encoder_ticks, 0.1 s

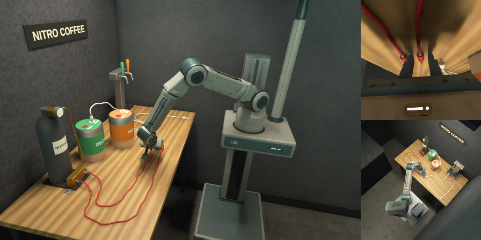R joints 52 60 -11 93 -34 51 -36, 187 -479 21, -64 -5 -77, 8 -100 0, 30. Torso joints 559. Base. Camera 1192 -129 738, -87 -19 -45, -23 97 4
2644,2736,1927,3110,1661,2633,1635,30,559,0,0,2048

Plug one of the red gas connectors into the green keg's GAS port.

2645,2744,1925,3110,1659,2623,1638,30,559,0,0,2048
